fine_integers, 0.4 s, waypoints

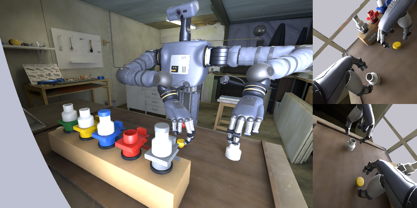R 524 185 55, 0 1 -100, 50 86 1, 54, tips 15 12 125, 23 81 125, 6 81 126, -10 40 66, -21 39 60. L 486 358 85, 0 0 -100, -98 18 0, 52, tips 15 -13 124, 24 -80 126, 7 -80 126, -10 -40 66, -21 -39 59. Base. Camera 972 344 321, -82 -49 -29, -51 86 0
52378,18538,5525,-8159,-30279,-167,5378,1486,1229,12461,2339,8126,12545,623,8088,12553,-961,3998,6576,-2109,3884,5971,48592,35768,8452,-20042,24147,-35,5225,1502,-1303,12426,2383,-8026,12578,655,-8030,12561,-978,-4042,6600,-2134,-3907,5920,0,0,0

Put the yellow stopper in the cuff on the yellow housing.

52320,18575,3697,-8158,-30281,-165,3993,1494,1953,12465,2339,7272,12548,621,7225,12552,-965,3996,6564,-2086,3877,5977,48591,35792,8424,-20043,24144,-35,5229,1503,-1250,12411,2449,-8028,12569,648,-8018,12570,-987,-4057,6524,-2091,-3912,5907,-2,0,-3
